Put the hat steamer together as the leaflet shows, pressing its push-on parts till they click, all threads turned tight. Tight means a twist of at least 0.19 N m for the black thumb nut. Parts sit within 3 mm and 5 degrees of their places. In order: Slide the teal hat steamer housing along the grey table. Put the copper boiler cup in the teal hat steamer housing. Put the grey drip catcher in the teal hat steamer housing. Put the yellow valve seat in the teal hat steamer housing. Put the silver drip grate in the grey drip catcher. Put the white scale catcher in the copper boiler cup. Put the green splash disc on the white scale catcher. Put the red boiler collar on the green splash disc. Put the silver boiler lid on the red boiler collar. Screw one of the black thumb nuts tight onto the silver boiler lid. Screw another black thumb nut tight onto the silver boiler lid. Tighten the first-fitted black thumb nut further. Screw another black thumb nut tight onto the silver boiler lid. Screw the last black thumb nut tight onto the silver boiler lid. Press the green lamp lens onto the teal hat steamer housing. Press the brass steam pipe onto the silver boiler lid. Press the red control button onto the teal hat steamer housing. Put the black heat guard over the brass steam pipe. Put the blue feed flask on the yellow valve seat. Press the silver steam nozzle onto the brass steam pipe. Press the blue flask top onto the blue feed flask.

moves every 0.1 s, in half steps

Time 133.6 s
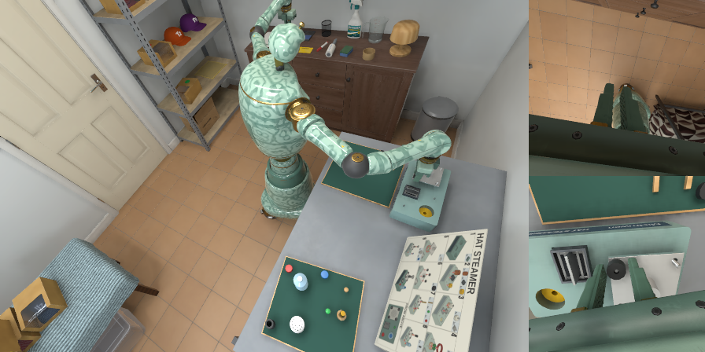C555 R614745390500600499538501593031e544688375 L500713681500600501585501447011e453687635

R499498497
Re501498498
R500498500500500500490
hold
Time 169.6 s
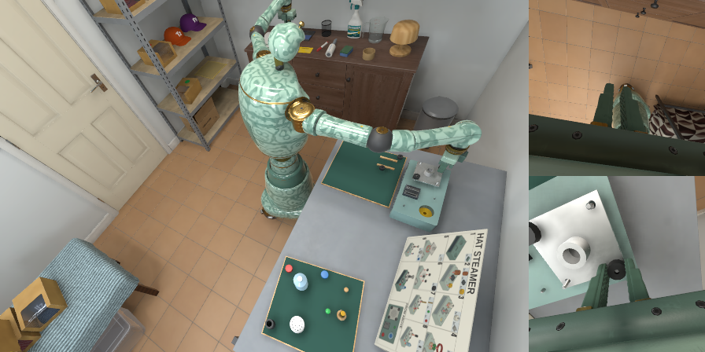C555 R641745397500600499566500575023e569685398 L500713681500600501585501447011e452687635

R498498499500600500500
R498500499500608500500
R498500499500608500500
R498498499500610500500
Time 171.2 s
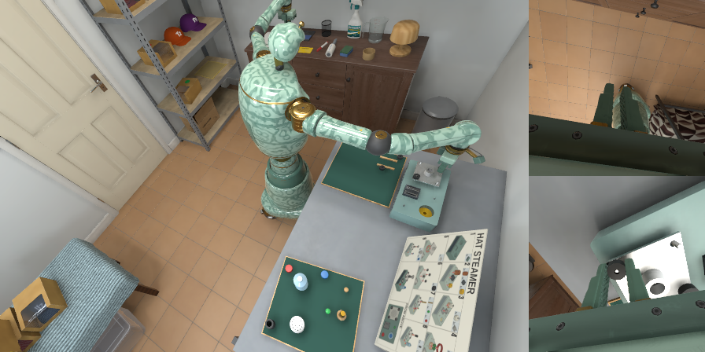C555 R641745397500600499425500434023e569689398 L500713681500600501585501447011e452687635

R498498499500610500500e500496500
R498500499500610500500
R498500499500610500500
R498500499500608500500
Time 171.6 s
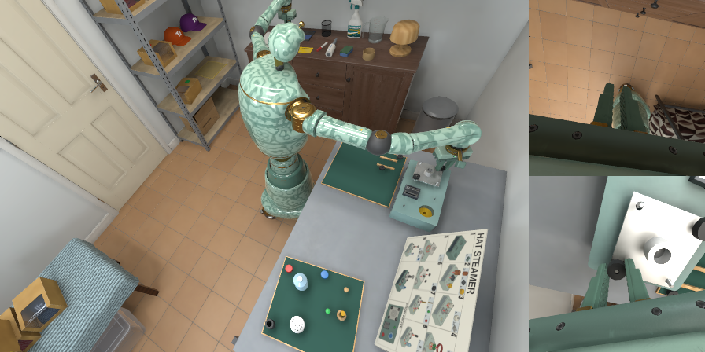C555 R641745397500600499401500511023e569689398 L500713681500600501585501447011e452687635

R498500499501608498500
R498500499501608498500
R498500499500610500500
R500500500500610500500
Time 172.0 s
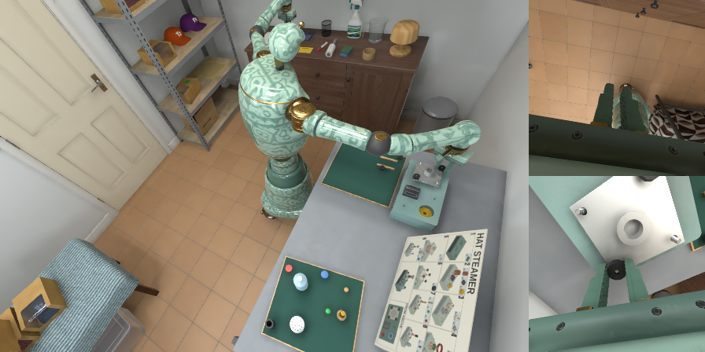C555 R641745397500600499441501581023e569690398 L500713681500600501585501447011e452687635

R500500500500610500500
R500500500501610498500
R498500499501584498500
R498500499500540500500
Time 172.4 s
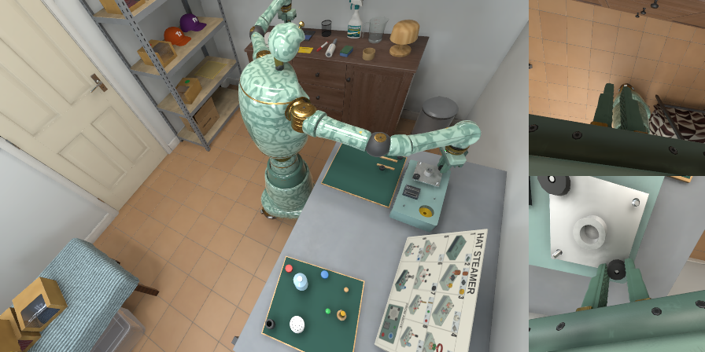C555 R641745397500600499513501599023e568691398 L500713681500600501585501447011e452687635

hold
hold
R500498500500500500508
hold
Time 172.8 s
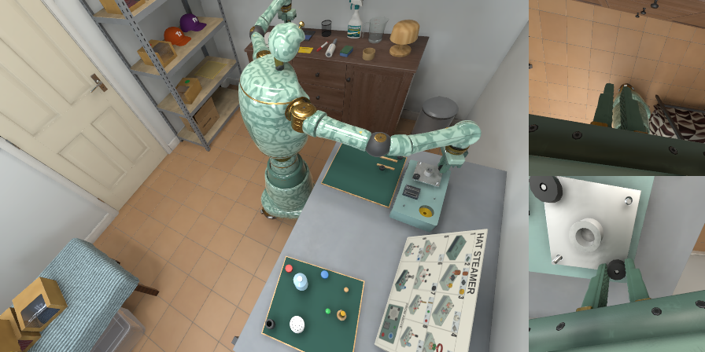C555 R641745397500600499517501598023e569691398 L500713681500600501585501447011e452687635

hold
hold
R498500499500492500500
R498500499500452500500
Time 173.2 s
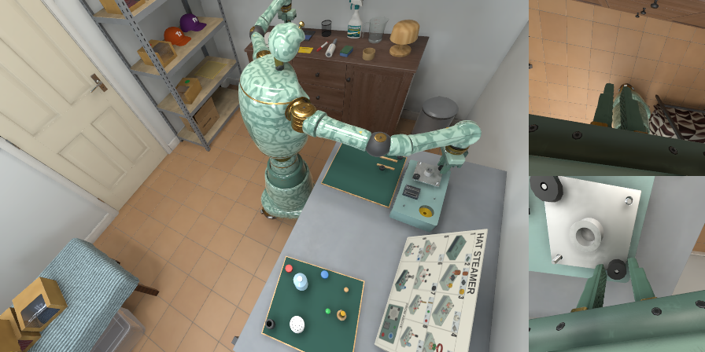C555 R641745397500600499515501599031e569691398 L500713681500600501585501447011e452687635

R498500499500412500500
R500498500500394500500
R500498500500392500500
R500500500499390502500
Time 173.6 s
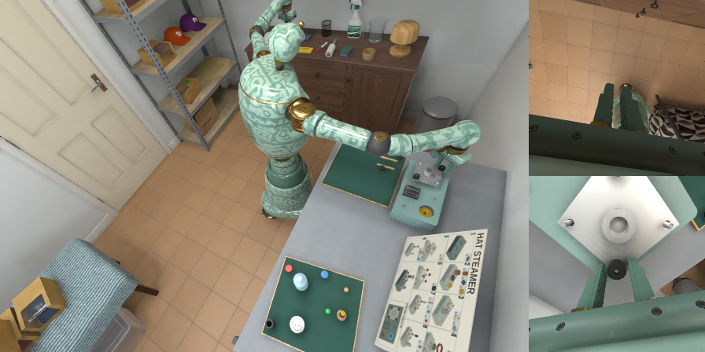C555 R641745397500600499445501584031e568690398 L500713681500600501585501447011e452687635

R498500499499390502500
R500498500500390500500
R498498499500390500500
R499498497500392500500
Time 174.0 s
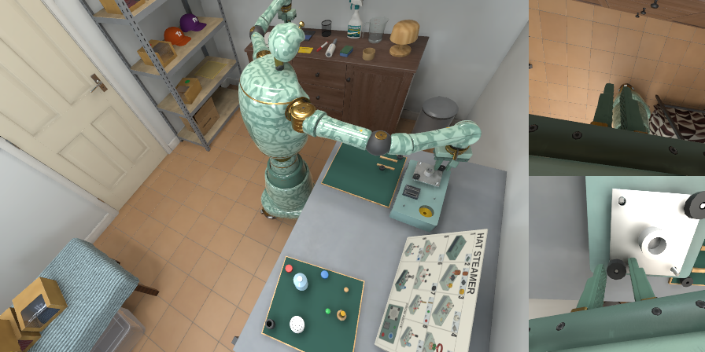C555 R641745397500600499401500515031e568689398 L500713681500600501585501447011e452687635

R500498500500390500500
R500500500499390502500
R500500500499390502500
R500498500500390500500
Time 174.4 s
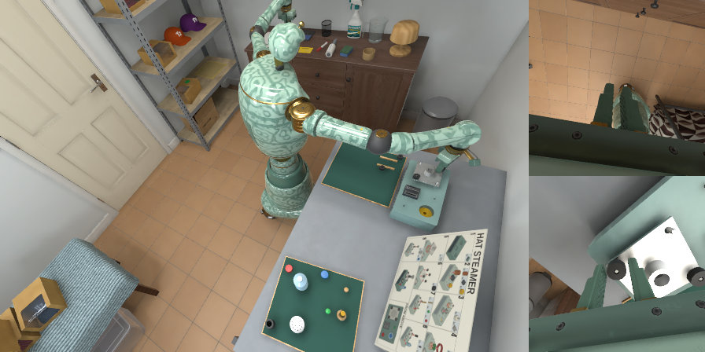C555 R641745397499600499422499437031e569688398 L500713681500600501585501447011e452687635

R500498500500390500500
R498500499500392500500
R498500499500392500500
R500498500500390500500
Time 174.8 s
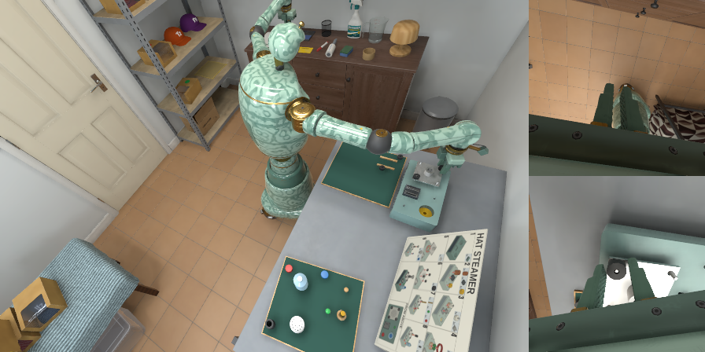C555 R641745397500600499494499400031e569687398 L500713681500600501585501447011e452687635

R500498500500390500500
R498500499499390502500
R498500499499390502500
R500498500502392501500
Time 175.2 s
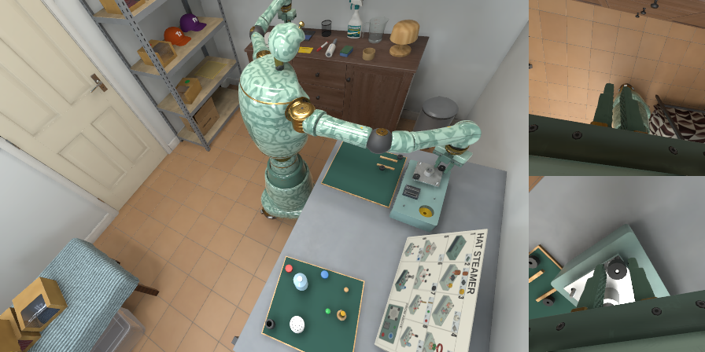C555 R641745397500600499570499429031e569686398 L500713681500600501585501447011e452687635

R500498500502392501500
R500500500500390500500
R500500500500390500500
R499498497499390502500
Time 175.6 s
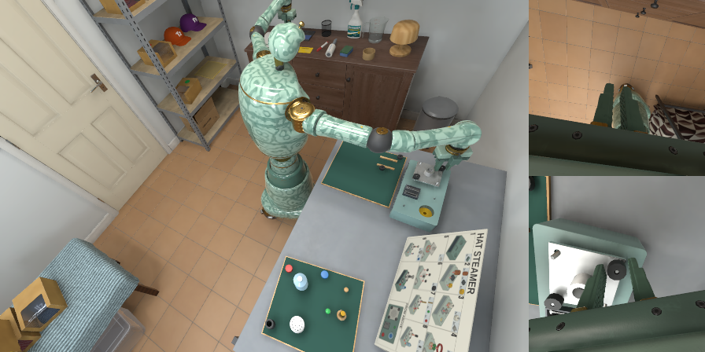C555 R641745397500600500600500503031e569686398 L500713681500600501585501447011e452687635

R498498499500390500500
R500500500500390500500
R500500500500398500500
R500498500500436500500
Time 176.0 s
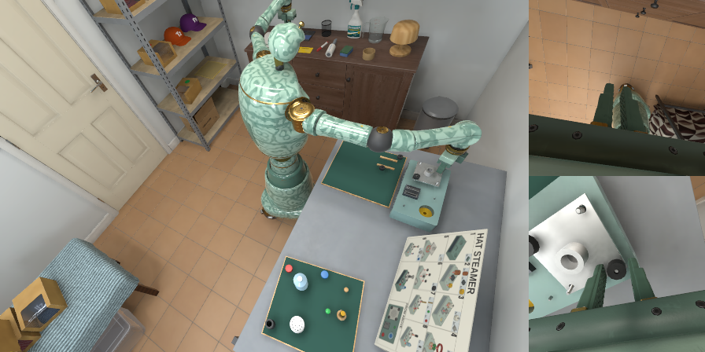C555 R641745397500600500566500575031e569685398 L500713681500600501585501447011e452687635

hold
hold
R498500499500500500490
hold
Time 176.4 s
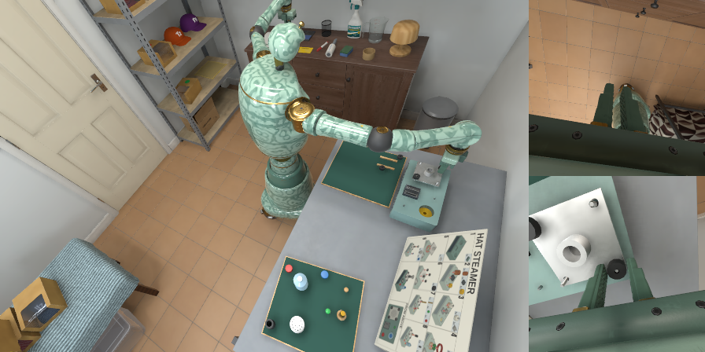C555 R641745397500600500559500581024e569685398 L500713681500600501585501447011e452687635

hold
hold
R498500499500508500500
R498500499500546500500
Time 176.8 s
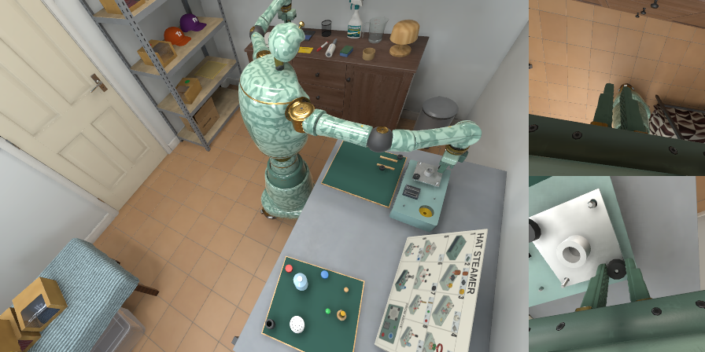C555 R641745397500600499564500577024e569685398 L500713681500600501585501447011e452687635

R498500499500588500500
R498500499500606500500
R498500499500610500500
R500500500500610500500
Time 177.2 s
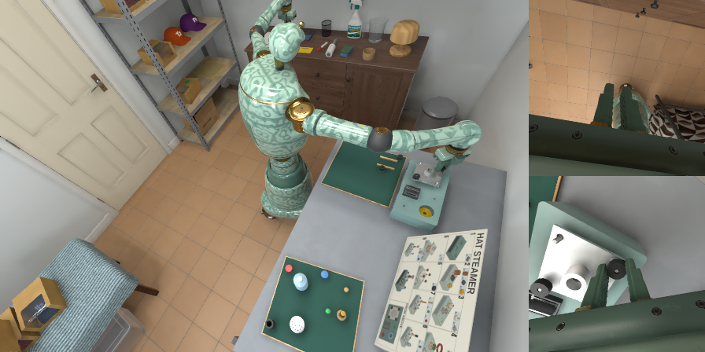C555 R641745397500600499600500508024e569685398 L500713681500600501585501447011e452687635

R500500500500610500500
R500500500500608500500
R500500500501608498500
R500500500501610498500
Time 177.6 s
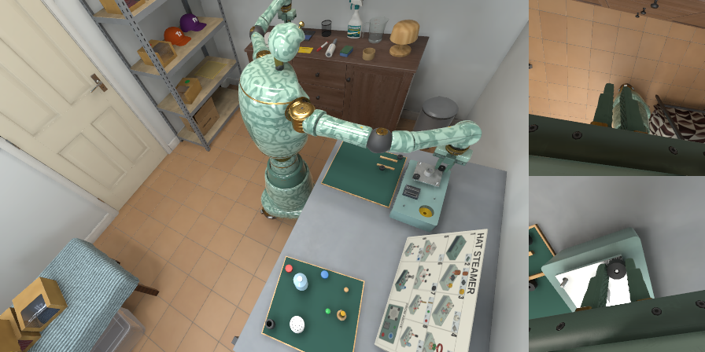C555 R641745397500600500574500432024e569686398 L500713681500600501585501447011e452687635

R500500500500610500500
R500500500500608500500
R500500500498608499500
R500500500499610497500
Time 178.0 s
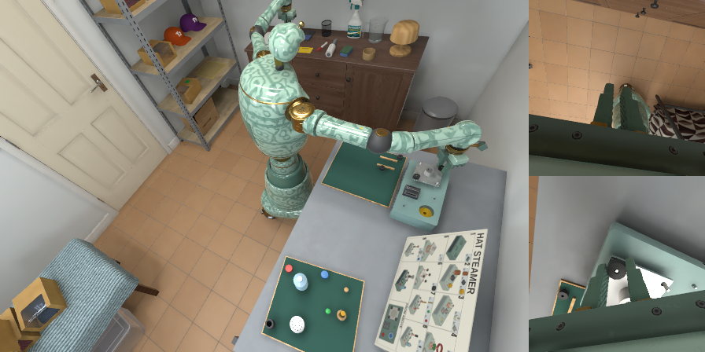C555 R641745397500600499500499400024e569687399 L500713681500600501585501447011e452687635

R500500500501610498500
R500500500500608500500
R500500500500608500500
R500500500500610500500
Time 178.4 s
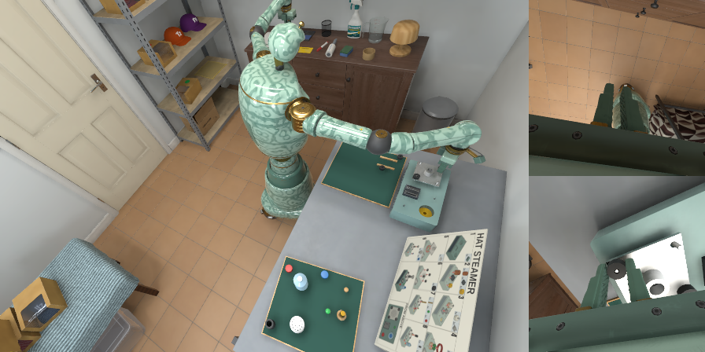C555 R641745397500600499426499432024e569688398 L500713681500600501585501447011e452687635

R500500500501610498500
R500500500501610498500
R500500500500608500500
R500500500500610500500
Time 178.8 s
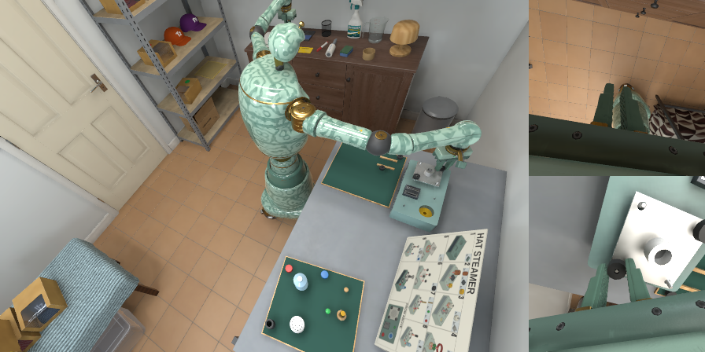C555 R641745397500600499400500509024e569689398 L500713681500600501585501447011e452687635

R498500499500610500500
R498500499500608500500
R498500499501608498500
R498500499501610498500
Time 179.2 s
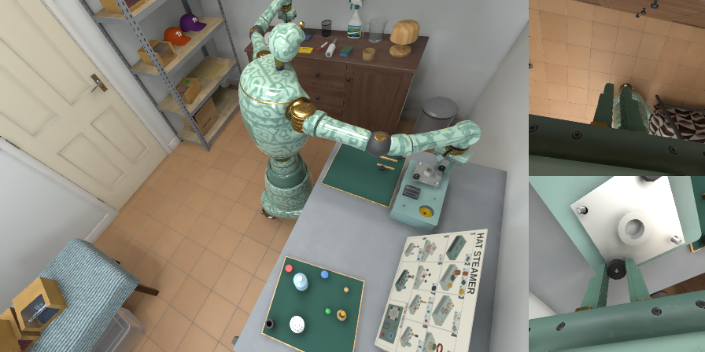C555 R641745397500600500439500579024e569691398 L500713681500600501585501447011e452687635

R498500499500610500500
R498500499500608500500
R498500499500602500500
R498500499500564500500
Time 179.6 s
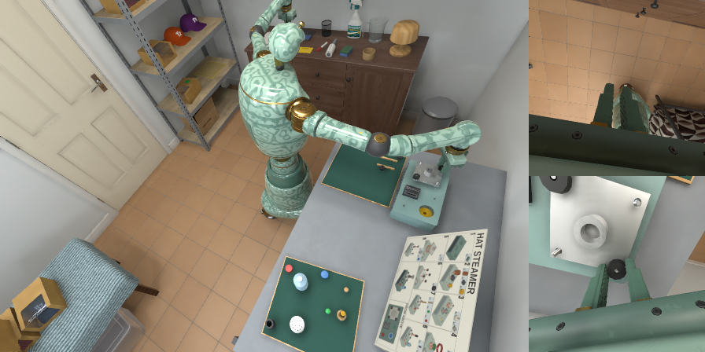C555 R641745397500600499511501599024e569692398 L500713681500600501585501447011e452687635

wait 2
R498500499500500500500
hold
R498500499500500500510
R498500499500498500506
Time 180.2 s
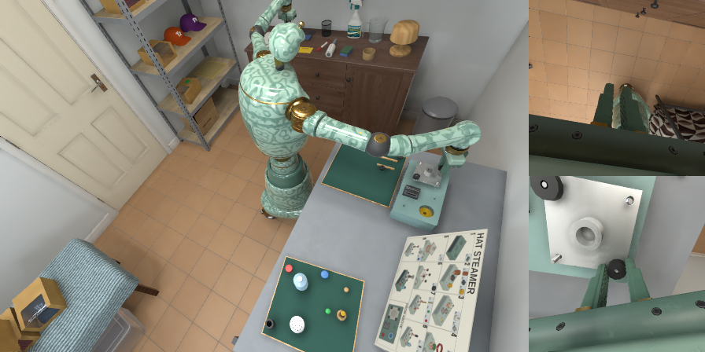C555 R641745397500600500515500599026e569692399 L500713681500600501585501447011e452687635

hold
hold
R500498500500492500500
R500498500500456500500
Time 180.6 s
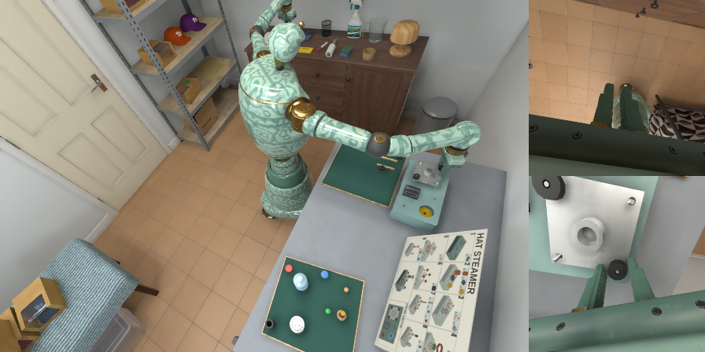C555 R641745397500600499512501599030e569692398 L500713681500600501585501447011e452687635

R500498500500418500500
R500498500500402500500
R498500499500398500500
R498500499500396500500
